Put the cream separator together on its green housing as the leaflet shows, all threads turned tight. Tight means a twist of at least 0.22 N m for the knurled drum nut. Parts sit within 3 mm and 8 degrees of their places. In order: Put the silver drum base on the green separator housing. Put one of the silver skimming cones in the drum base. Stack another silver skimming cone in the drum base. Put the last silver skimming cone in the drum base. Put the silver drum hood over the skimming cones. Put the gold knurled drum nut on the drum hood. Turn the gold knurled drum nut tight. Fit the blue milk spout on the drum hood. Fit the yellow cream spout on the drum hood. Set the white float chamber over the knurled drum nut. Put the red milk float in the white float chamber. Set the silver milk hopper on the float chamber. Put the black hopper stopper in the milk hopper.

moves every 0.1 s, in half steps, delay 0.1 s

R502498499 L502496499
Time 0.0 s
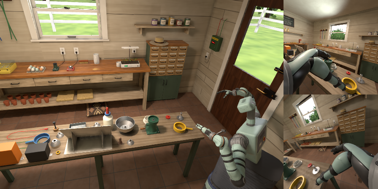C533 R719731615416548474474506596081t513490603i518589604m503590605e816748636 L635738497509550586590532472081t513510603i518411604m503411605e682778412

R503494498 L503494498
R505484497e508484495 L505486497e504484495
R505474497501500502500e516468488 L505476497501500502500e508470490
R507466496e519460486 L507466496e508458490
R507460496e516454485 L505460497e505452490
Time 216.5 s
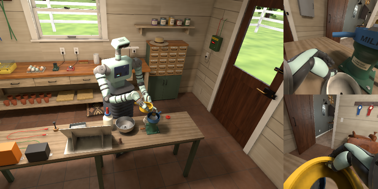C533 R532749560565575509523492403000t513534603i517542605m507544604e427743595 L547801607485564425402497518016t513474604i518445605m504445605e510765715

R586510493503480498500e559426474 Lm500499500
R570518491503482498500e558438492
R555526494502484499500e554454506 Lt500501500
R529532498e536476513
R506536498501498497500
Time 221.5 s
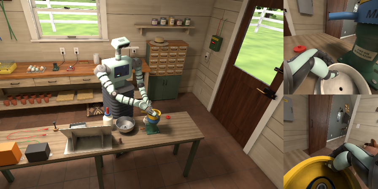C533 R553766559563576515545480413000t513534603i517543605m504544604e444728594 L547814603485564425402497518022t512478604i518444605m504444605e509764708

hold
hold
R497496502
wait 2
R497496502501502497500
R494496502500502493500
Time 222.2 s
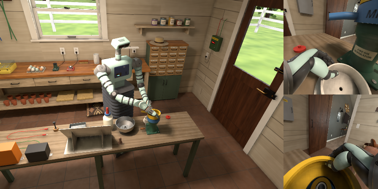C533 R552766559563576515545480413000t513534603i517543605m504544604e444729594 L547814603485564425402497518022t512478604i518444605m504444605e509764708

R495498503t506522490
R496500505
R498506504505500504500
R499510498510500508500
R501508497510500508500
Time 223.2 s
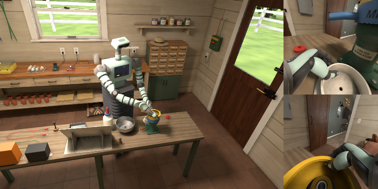C533 R553769558561577520545488411000t513534603i517542605m504543604e446727594 L547814603485564425402497518022t512478604i518444605m504444605e509764708

hold
Rt504517492i499485492m500493496 Lt500497500i500501500m500503500
Rt501506498i500495498m500498499 Lt500495500i500504500m500505500
Rt500499500i500501500m500501500 Lm500505500
Rt500499500i500501500m500501500 Lt500496500i500504500m500505500
Rt500498500i500502500m500502500 Lt500496500i500504500m500505500
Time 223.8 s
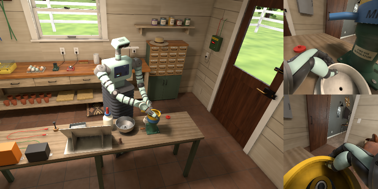C533 R552769558561577520545488411000t513532604i518544605m505545605e446726594 L547814603485564425402497518013t513474604i518447605m504448605e509764708

Rt500498500i500502500m500502500 Lt500496500i500504500m500505500
Rt500494500i500507500m500506500 Lt500496500i500504500m500505500
Rt500487500i500513500m500512500 Lt500496500i500504500m500505500
Rt500489501i500512500m499512501 Lt500495500i500504500m500505500
Rt500493501 Lt500498500i500504500
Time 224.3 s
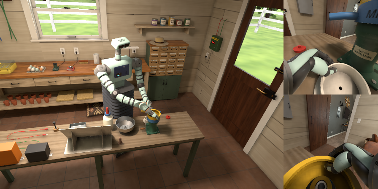C533 R553770558561577520545488411018t513524604i518554605m505554605e446726594 L547814603485564425402497518002t513469605i518453605m504455606e509764708

Ri500504500 Lt500500499i500505500m500500499
L498498501t500493498i500503499m500503498
Rt499498500 Lt502481493i499508496m500507497
Lt503472487i498514492m501510495
R497492502t499498500 L498492501t504471485i498516491m501511494
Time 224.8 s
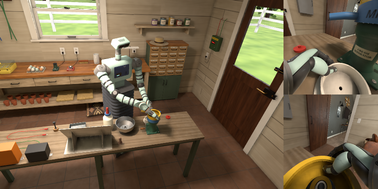C533 R552769558561577520545488411027t513520604i518560605m504559605e446726594 L547814603485564425402498518000t513467604i518456605m503456606e509764708

R497462502t499498500e490492485 L498466501
R492432503500502500500t500499500e479492473 L498438501m499512493
R460430508504512495500e447522472 L497414502i497514493
R421444514509522492500t500501500 L496396505499502498500
R394464512510526489500 L494388509
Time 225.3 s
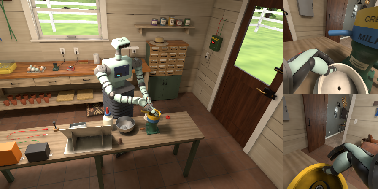C533 R544756560565574517536490407029t513518604i518560605m504559605e434732588 L547796604485564425402498518000t512466604i517456605m503456606e513764713

R383486512510528489500 L490388511500504500500i500516492m501512494e522494512
R381500514508526490500 L491388513e526492507
R384506514509524492500 L491390513500504500500e522494498
R391508514509522492500 L492390510500506500500e519494486
R397508513507520493500 L495390503498506501500e520492471
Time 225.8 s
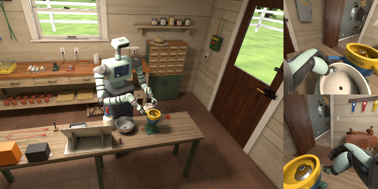C533 R515755562573568506514495401028t513519604i518560605m504559605e412747593 L544770607482565426402498521000t512466604i516456605m503457606e517763715

R410508512506518494500 L499398479499506503500e527488445
R422508511506516494500 L506412454501506502500e531482421
R436506507504514495500 L518438427e530474408
R451504505505510497500 L525464409e527466407
R472502504503506498500 L529480404498496501500e523464412
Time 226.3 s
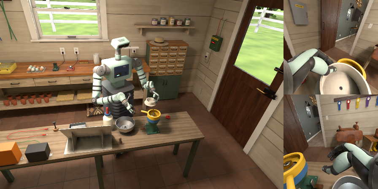C533 R494756565577563498498499400028t513519604i518560605m504559605e393755603 L546748594478565427403497526000t512466604i516456605m503457606e524759699

L529488411498494501500e531458426
L528498424500494500500e535456443
L524506437499494498500e522462453
L518518458497494499500e507478470
L510528475e502490485
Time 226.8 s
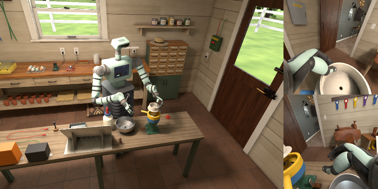C533 R492757565578563497496500400028t513519604i518560605m504559605e390756605 L554748572481564426402497522000t512466604i516456605m503457606e531748680

L504520491
hold
hold
hold
hold
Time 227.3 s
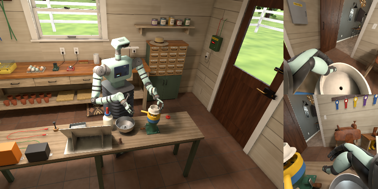C533 R492757565578563497496500400028t513519604i518560605m504559605e390756605 L555751570482564425402497521000t512466604i516456605m503457606e531747678

hold
R501498502
hold
R499498503
hold
Lt503472485
L498496501502500499500
L498496501503500493500
L496498500503500486500
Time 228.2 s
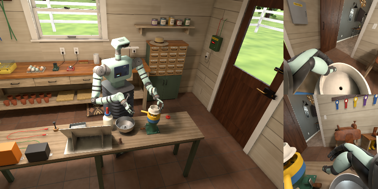C533 R492757565578563497496500400028t513519604i518560605m504559605e390756605 L555751570482564426402497521000t512466604i516456605m503457606e531747678

L494500502504500483500
L495502503502500485500
L497506502501500487500
L498512501
L499514503
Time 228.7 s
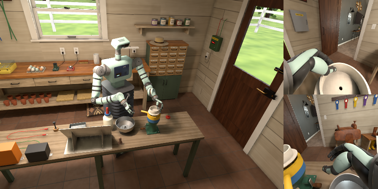C533 R492757565578563497496500400028t513519604i518560605m504559605e390756605 L554753570491568427403510521000t512466604i516456605m503457606e530747678

L499512503
L497506502
L495502503
L498504504500500507500
L502508503501500513500
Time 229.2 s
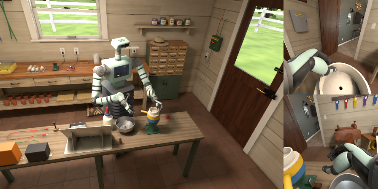C533 R492757565578563497496500400028t513519604i518560605m504559605e390756605 L554756570491568427403510521000t512466604i516456605m503457606e530748679

L506506501503500512500
L506504501501500509500
L504500502500500504500
hold
L499498503
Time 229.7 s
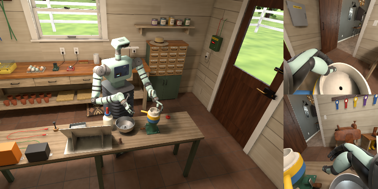C533 R492757565578563497496500400028t513519604i518560605m504559605e390756605 L555758570485568428402501521000t512466604i516456605m503457606e530747678

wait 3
L499496503t501485494i500509496m501506497
Lt499500500i500501500m500501500
Lt500501500i500499500m500499500
L498496501t500501500i500498500m500498500
L498496501t500501499i500498499m500498499
L499490503t500502500i500497500m500497500
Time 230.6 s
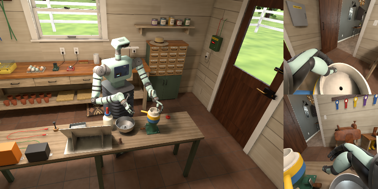C533 R492757565578563497496500400028t513519604i518560605m504559605e390756605 L555758570485568428402501521002t512469605i516454605m503455606e530747678

L499460503t501508499i500491500m500490499
L505436508504500500500t501512500i501487501m500486500e514484489
L526454538517506497500i501490501e533482508
L549486571530514491500m501494500
L562516587531516490500i501498500
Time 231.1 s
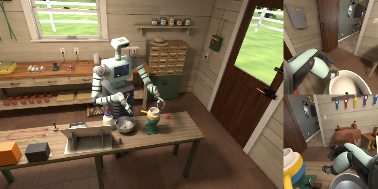C533 R492757565578563497496500400028t513519604i518560605m504559605e390756605 L559749575485574435403501524026t513480604i517442606m503441605e534745678

L564536590530514491500
L563546588527512490500
L560550585527512490500e536494565
L557556583527512490500e534490561
L555562579527512490500e526490557
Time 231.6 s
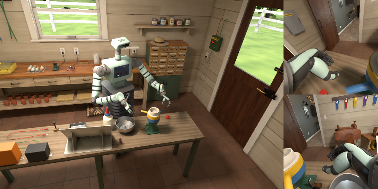C533 R492757565578563497496500400028t513519604i518560605m504559605e390756605 L576762600486590459407502537028t513481604i518440605m504440605e544744695

L551568574527512490500
L547574567529512489500
L538580556526512488500
L530584545524510490500
L521580534521510489500
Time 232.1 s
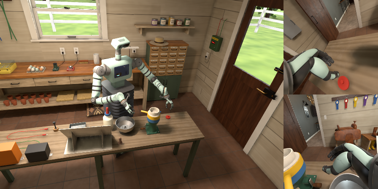C533 R492757565578563497496500400028t513519604i518560605m504559605e390756605 L590784619493599485412501548028t513481604i518440605m504440605e549743707

L511572521520510490500
L505560511515506490500
L500546504510504494500
L498524501505502497500
hold
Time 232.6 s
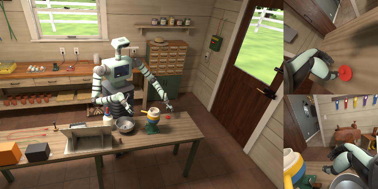C533 R492757565578563497496500400028t513519604i518560605m504559605e390756605 L593802623500600500416500554028t513481604i518440605m504440605e547744705

hold
hold
L498498501
hold
L498506501
L498520501500502500500
